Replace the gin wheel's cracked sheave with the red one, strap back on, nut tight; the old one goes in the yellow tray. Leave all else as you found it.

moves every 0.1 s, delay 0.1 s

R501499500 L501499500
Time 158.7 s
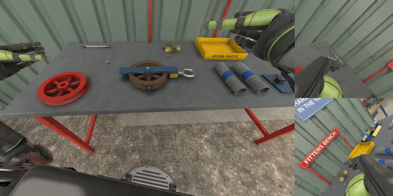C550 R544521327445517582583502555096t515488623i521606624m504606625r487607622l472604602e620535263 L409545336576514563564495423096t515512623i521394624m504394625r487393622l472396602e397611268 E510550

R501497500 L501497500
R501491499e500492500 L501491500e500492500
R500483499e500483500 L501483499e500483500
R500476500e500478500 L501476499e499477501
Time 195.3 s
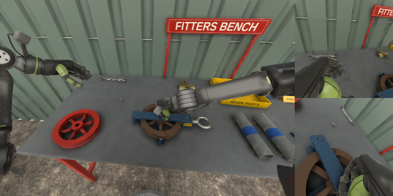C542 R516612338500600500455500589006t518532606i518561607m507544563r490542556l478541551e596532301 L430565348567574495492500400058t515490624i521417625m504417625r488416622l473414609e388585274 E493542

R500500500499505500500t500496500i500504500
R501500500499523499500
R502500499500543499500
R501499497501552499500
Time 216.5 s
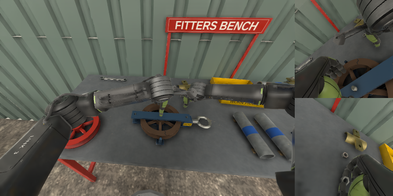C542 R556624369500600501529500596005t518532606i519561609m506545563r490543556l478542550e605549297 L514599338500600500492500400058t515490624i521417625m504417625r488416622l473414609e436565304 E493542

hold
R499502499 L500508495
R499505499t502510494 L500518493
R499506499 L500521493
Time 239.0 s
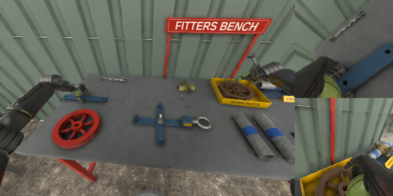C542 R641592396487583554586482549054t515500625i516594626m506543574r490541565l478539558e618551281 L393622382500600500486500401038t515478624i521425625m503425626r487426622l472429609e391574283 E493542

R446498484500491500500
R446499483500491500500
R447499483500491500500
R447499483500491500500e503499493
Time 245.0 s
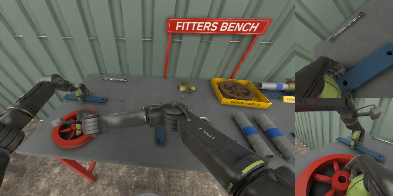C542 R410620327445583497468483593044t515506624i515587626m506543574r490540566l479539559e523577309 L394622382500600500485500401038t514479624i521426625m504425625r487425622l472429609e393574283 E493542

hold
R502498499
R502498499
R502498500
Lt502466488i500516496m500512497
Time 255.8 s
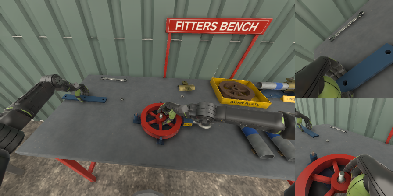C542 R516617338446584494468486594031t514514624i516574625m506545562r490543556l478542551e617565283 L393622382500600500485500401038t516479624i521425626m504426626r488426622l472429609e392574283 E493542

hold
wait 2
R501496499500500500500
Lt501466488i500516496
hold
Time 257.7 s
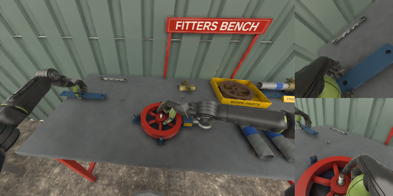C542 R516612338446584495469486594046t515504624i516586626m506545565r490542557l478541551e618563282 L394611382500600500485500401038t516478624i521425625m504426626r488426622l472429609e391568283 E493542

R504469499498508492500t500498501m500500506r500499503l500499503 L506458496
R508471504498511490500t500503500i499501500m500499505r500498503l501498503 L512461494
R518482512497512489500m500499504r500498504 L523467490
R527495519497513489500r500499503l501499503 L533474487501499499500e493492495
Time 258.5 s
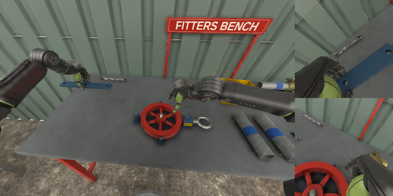C542 R533601351473596502499498600053t515500624i515594625m506543574r490539565l479538559e615554287 L415591374500600501486501401038t516478624i521425625m504426626r488426622l472429609e386563280 E493542

R534505525497513488500 L548496481
R533504525497513489500 L548495481
R532505525498513489500 L548495481
R530507523498512489500 L548495481
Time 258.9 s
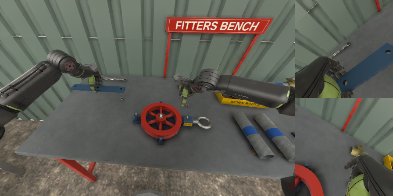C542 R546603361488599501516501599053t515500624i515594625m506543574r490540566l479539559e612553290 L433591367500600501487502401038t516478624i521425625m504426626r488426622l472429609e388564281 E493542

R521513516499509492500 L548495481
R512519508500505495500 L547496480
R505521503500502498500 L547495480
R501519500 L547495480t500466488e521496516
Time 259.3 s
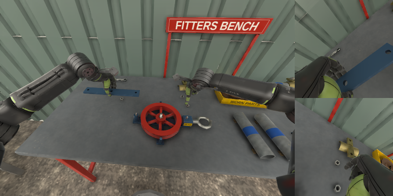C542 R557611369500600500529500596053t515500624i515594625m506543574r490540566l479539559e608555294 L456591358500600502487502401038t516478624i521425625m504426626r488426622l472429609e396565288 E493542

R500512498 L547495481e524495517
L547496481500499499500e527498517
L547496481e530499517
L547496480e534499517
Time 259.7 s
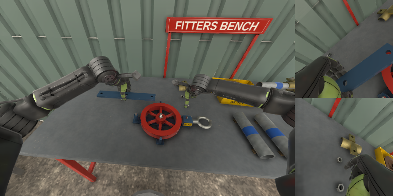C542 R557616369500600500529500596053t515500624i515594625m506543574r490540566l479539559e608557294 L473590352501600502487502401038t515478624i521425625m504426626r488426622l472429609e403564293 E493542

L547496480e535496516
L546495481
L545495481
L545496481
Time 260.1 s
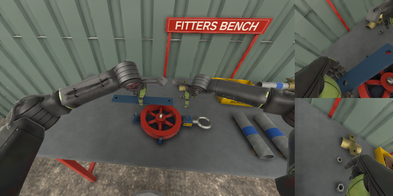C542 R557615369500600500529500596053t515500624i515594625m506543574r490540566l479539559e608557294 L494590344501600502488502401038t515478624i521425625m504426626r488426622l472429609e418563300 E493542

L541498483
L534501485
L521508489
R498498499 L509514494
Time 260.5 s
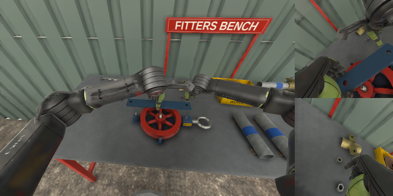C542 R556615369500600500529500596053t515500624i515594625m506543574r490540566l479539559e608557294 L512591337501600502488502401038t515478624i521425625m504426626r488426622l472429609e433563303 E493542

L502517498
L499515499e500507499
L499508499e499504499
Le501500500
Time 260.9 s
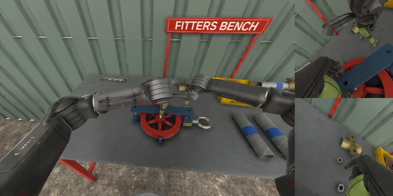C542 R556615369500600500529500596053t515500624i515594625m506543574r490540566l479539559e608556294 L514600336501600502488502401038t515478624i521425625m504425626r488426622l472429609e435568303 E493542

hold
hold
hold
hold
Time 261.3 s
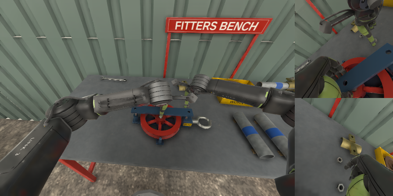C542 R556616369500600500529500596053t515500624i515594625m506543574r490540566l479539559e607557294 L515601336501600502488502401038t515478624i521425625m504426626r488426622l472429609e435568303 E493542

L498495498
R498498499
hold
hold
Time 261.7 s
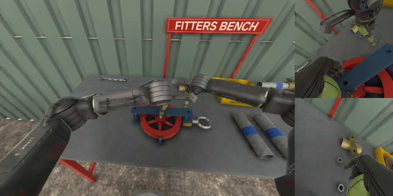C542 R556615369500600500529500596053t515500624i515594625m506543574r490540566l479539559e607557294 L514600336501600502488502401038t515478624i521425625m504426626r488426622l472429609e435568303 E493542

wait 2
Rt500497501i500504500
Rt500493500i500508499
Rt500490499i500510498
Rt500491498i500508498
hold
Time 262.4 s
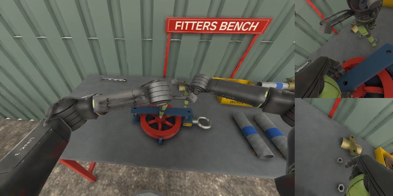C542 R556615369500600500529500596066t515492624i515603624m506543574r490540566l479539559e607557295 L514600336501600502488502401038t515478624i521425625m504426626r488426622l472429609e435568303 E493542

hold
Ri501500500
Ri501500500
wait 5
Rt500515502i499484502 L499499498501499501500
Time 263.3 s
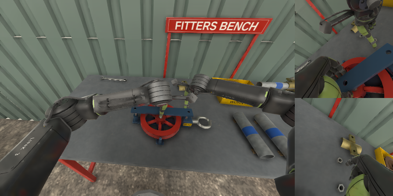C542 R556615369500600500529500596071t515488623i515605623m506543574r490540566l479539559e607557295 L514600336501600502488502401038t515478624i521425625m504426626r488426622l472429609e435568303 E493542

Rt500518499i499481497 L499503497501498501500
Rt500516496i500484494 L500505497501498501500
Rt500511489i501487483 L500504497
Rt501511484i501489486 L499503498
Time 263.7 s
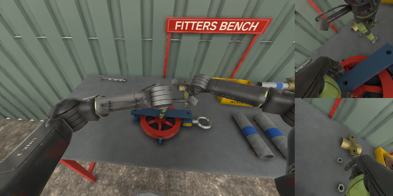C542 R556615369500600500529500596043t515506621i515585620m506543574r490540566l479539559e607557295 L515603336500600503490503401038t515478624i521425625m504426626r488426622l472429609e436569303 E493542

Rt501511488i501490491 L498502499
Rt501513493i501491498 L499499499
Rt500505497i500497498m500500499
Rt501504499i501496500m500501500
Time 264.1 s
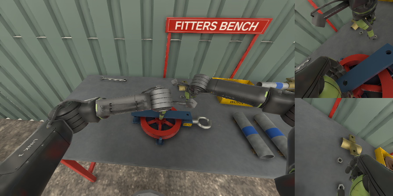C542 R556615369500600500529500596022t516521607i517572608m506543574r490540566l479539559e607557295 L515605336500600503490503401038t515478624i521425625m504426626r488426622l472429609e436571303 E493542

Rm500500501
Ri500498501m500500501 L499496499
Rt500502500 L498499499
Rt500505499i501495498m500500498r500500499l500500499 L498503498
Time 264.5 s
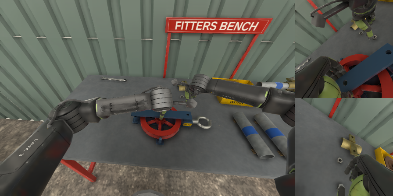C542 R556615369500600500529500596019t517523607i517569608m506544575r490540566l479539559e607557295 L515606336500600503490503401038t515478624i521425625m504426626r488426622l472429609e436571303 E493542

Rt500501500i500500499m500500499r499500500l500500501 L499504498
Ri500501500l500500501 L500504499
Rm500500501r500500501 L499504499
L499504498
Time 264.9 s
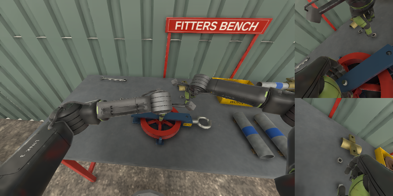C542 R556615369500600500529500596017t517525606i517569607m506544574r490540566l478539560e607557295 L515609336499600503490503401038t515478624i521425625m504425626r488426622l472429609e436572302 E493542

L499501498
hold
hold
L499496499500500500500
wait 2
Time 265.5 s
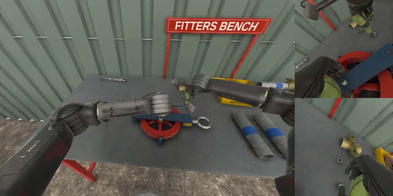C542 R556615369500600500529500596017t517524607i517569607m506544574r490540566l478539560e607557295 L514610336499600504489504401038t515479624i521426625m504426626r488426622l472429609e435573302 E493542

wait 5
R502503498500492500500t500501500l500500499 L499500498t501474493i500512498m500509498r500505499
R505507498501484500500t500503499i500497499m500500499r500500499 L499501498t500491498i500504499m500503499r500502500
R507510498501481500500t500501500i499500500m499500500r499500500 Lt500501500i500499500m500499500r500499500l500499500
R506510498500481500500t500502499i500498499m500500499r500500499 L499499499499500500500t500503500i500497500m500497500r500497500l500496500
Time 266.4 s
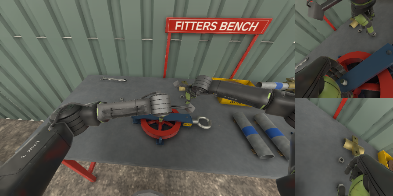C542 R557618369500600500514500599015t517526606i517568607m506544574r490540566l478539559e611558291 L515610336500600504490504401039t515480624i521425625m504425625r488425622l472429609e435574302 E493542

R505511498500481500500t500500501i500500501m500500501r500500501 L499492499t500504500i500495500m500495501r500495500l500494500
R505510498501482501500 L499484499t500513500i500487500m500487500r500488499l501488500
R504510498501487501500 L499477498500500498500t500511500i500491500m500492500r500492500
R503511498500492500500 L498473498499500497500t500507500i500497500m500496499
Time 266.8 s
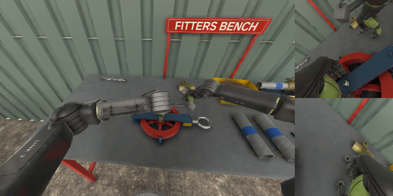C542 R560622369500600500490500599014t517526607i517568608m506543574r490540566l478539559e614559288 L514607336500600504490504401051t515485625i521419626m504419626r488419622l472422609e435572302 E493542

R500512499 L491468500499500494500t500501500l500497500
R499512499 L483464502499500491500t500499500r500501500l500497500
R498507499 L467469504499500489500e462495494
R499504498t501500500 L458478505499500489500l500499500
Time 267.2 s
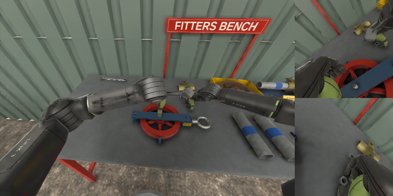C542 R560627369500600501483499598015t517526607i517567607m506544575r490540567l478539559e614561287 L511594336508600502490503401061t515492625i521415626m504415625r488415622l473414609e430569303 E493542

L469489503
Rt501500500i500501501 L489497501499500498500
hold
hold
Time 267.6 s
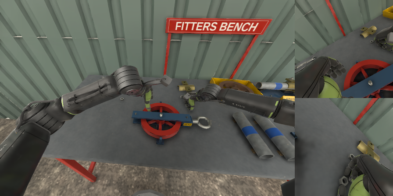C542 R561628369500600501483499598014t517526606i517567607m506544575r490540567l478539559e615561288 L501589338519598501490503401061t515491625i521415626m504415625r488415622l473413609e418569300 E493542

hold
Ri499502502 L499499499
hold
L500500499
Rt501499501
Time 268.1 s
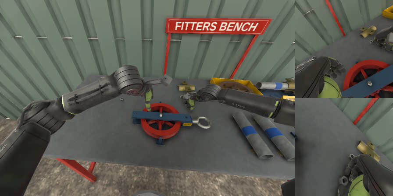C542 R561628369500600501482499598014t517526606i517567607m506544575r490540567l478539559e614561288 L501589338518598501490503401061t515491625i521415626m504415625r488415622l473413609e418569300 E493542

Ri499503502
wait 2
Rt501504501i500497502 L478492502500500495500
Ri500496501 L456485506499500491500
L445483507498499489500
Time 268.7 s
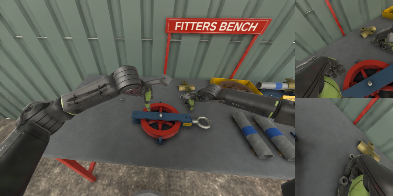C542 R560627369499600501482499598013t518527606i517566607m506544575r490540567l478539559e614561288 L495587339523597501490503400061t515491625i521415626m504415625r488415622l473413609e409571296 E493542

Rt500503500i501495500 L446483506498499489500
L448483506499500489500e457503470
Rt500498501i501496501 L452484506499500489500
Rt500499500i500499500m500500499r500500499 L470490504
